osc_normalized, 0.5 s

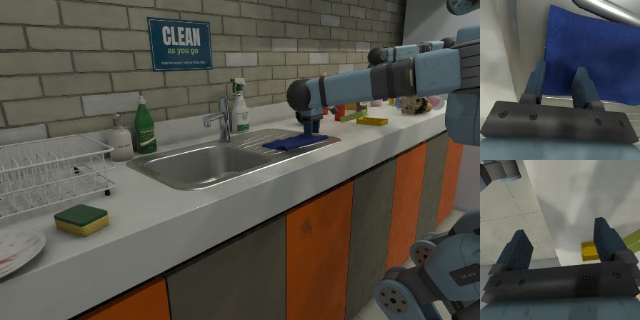R 504 -213 1082, -1 0 -100, 100 0 -1, 89. L 660 31 953, -1 0 -100, -1 100 0, 40. Camera -126 1160 1228, 72 -64 -28, -67 -74 -4

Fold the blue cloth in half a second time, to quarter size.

[0.000, 0.000, 0.000, 0.000, 0.000, 0.000, -0.89, -0.005, 0.016, -0.111, 0.000, 0.000, 0.000, 0.16]
